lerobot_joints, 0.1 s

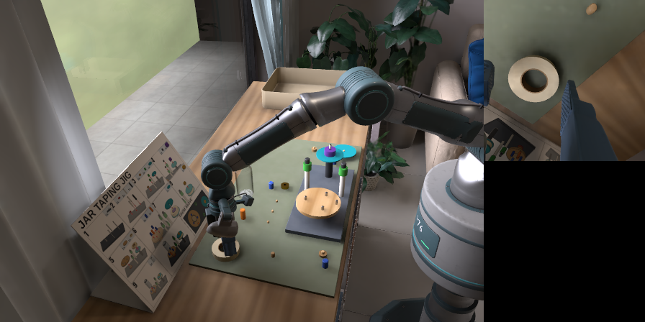R joints -5 59 60 8 63 -8, 741 94 59, -3 12 -99, -16 98 12, 87. Torso joints 228. Base. Camera 677 841 856, 1 -82 -57, -100 4 -8
{"j1.pos": -5.1, "j2.pos": 58.6, "j3.pos": 59.7, "j4.pos": 7.9, "j5.pos": 62.8, "j6.pos": -8.1, "grip.pos": 97, "t1.pos": 228.2, "forward.pos": 0.0, "left.pos": 0.0, "turn_left.pos": 0.0}

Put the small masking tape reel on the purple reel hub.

{"j1.pos": -5.1, "j2.pos": 60.4, "j3.pos": 57.6, "j4.pos": 8.2, "j5.pos": 62.6, "j6.pos": -8.3, "grip.pos": 97, "t1.pos": 228.2, "forward.pos": 0.0, "left.pos": 0.0, "turn_left.pos": 0.0}
